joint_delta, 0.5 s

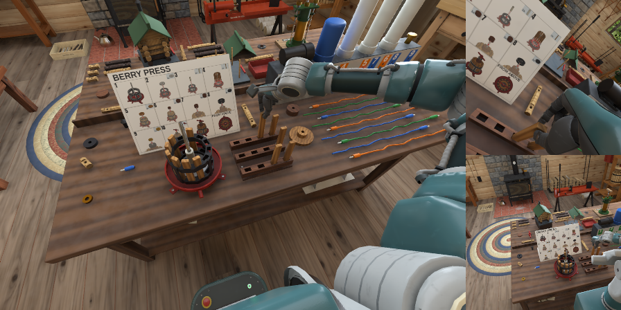R joints 106 63 -121 104 61 -47 56, 583 -277 163, 0 -1 -100, 100 -1 0, 1, tips 15 34 124, 16 56 126, 7 44 68, -10 40 60, -21 39 55. Torso joints 720. Base. Camera 123 -27 631, 55 -17 -82, -29 -96 0

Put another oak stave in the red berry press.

R564489538594588455409499t501509497i501491497m500501495r500501497l500501497 B500500500
